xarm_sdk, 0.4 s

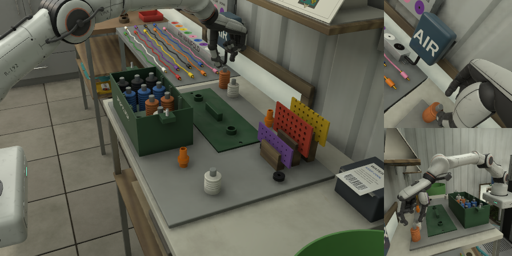R 873 384 120, 11 3 -99, 95 30 12, 24, tips 21 35 176, 22 98 178, 9 62 105, -14 57 94, -30 56 84. Base. Camera 321 -763 612, 30 80 -52, 94 -35 0
arm.set_servo_cartesian([873.1, 384.1, 120.3, 173.3, 0.2, 107.3])
arm.set_gripper_position(150)
arm.move_thumb(21.1, 34.8, 176.4)
arm.move_index(21.9, 98.2, 177.6)
arm.move_middle(9.1, 62.0, 105.5)
arm.move_ring(-13.9, 57.2, 93.6)
arm.move_little(-30.1, 55.6, 84.2)
base.move(0.0, 0.0, 0.0)

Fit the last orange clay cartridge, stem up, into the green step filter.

arm.set_servo_cartesian([874.9, 384.0, 117.0, 172.5, 0.3, 107.3])
arm.set_gripper_position(148)
arm.move_thumb(21.4, 35.6, 176.3)
arm.move_index(21.8, 97.8, 177.5)
arm.move_middle(9.0, 62.6, 105.0)
arm.move_ring(-13.9, 57.2, 93.7)
arm.move_little(-29.8, 55.6, 84.2)
base.move(-0.1, 0.0, 0.0)
